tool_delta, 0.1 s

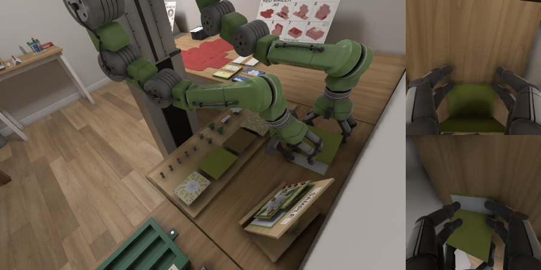R 213 480 386, 48 87 -7, -61 39 69, 43, tips 18 -30 146, 18 28 146, -18 31 146, -18 -30 146. L 314 493 471, 6 100 6, 76 0 -65, 79, tips 18 49 147, 18 -46 147, -18 -47 146, -18 46 147. Base. Camera 1312, -12 67 73, 98 18 0

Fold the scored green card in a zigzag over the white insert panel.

R501505505499500500515t500499500i500516503m500500500r500500500 L500499514500500500495t500497500i500503500m500505500r500497500 B500500500
